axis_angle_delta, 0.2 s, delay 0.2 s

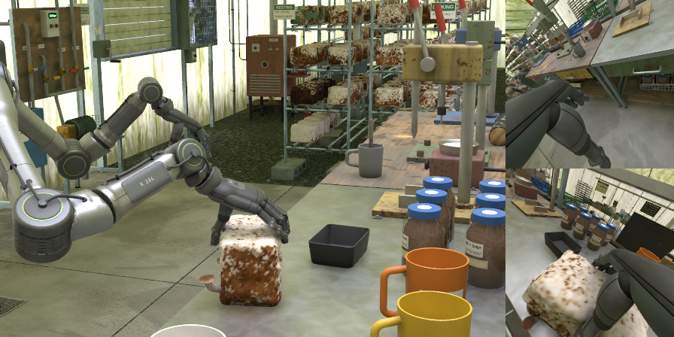R 582 -533 116, 20 14 -97, 91 -39 13, 114, tips 18 -25 140, 25 134 144, 4 125 149, -15 126 144, -33 125 121. L 729 265 133, 0 0 -100, -100 0 0, 114, tips 18 13 147, 25 -124 148, 5 -124 149, -15 -125 145, -33 -123 122. Camera -65 -1944 631, 41 88 -23, 91 -42 -2

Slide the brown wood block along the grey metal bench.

right position: 0.1 0.6 -0.3; rotation: 0.58 0.54 -0.61 0.8; gripper: 9.6; thumb: 0.1 3.2 0.7; index: -0.1 -2.6 0.7; middle: 0.0 -1.1 0.1; ring: 0.0 -0.6 0.1; little: 0.0 0.0 -0.1
left position: 0.0 -0.1 0.0
